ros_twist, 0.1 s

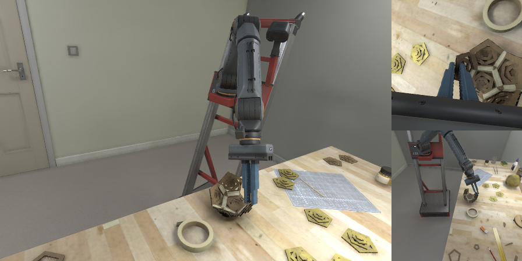R 600 571 80, 29 39 -87, 13 -92 -37, 11. Camera 1121 815 521, -66 -64 -39, -72 69 8

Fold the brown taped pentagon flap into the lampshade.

twist: {linear: {x: 0.003, y: -0.002, z: -0.008}, angular: {x: 0.00, y: 0.00, z: 0.00}}
gripper: {position: 0.022}
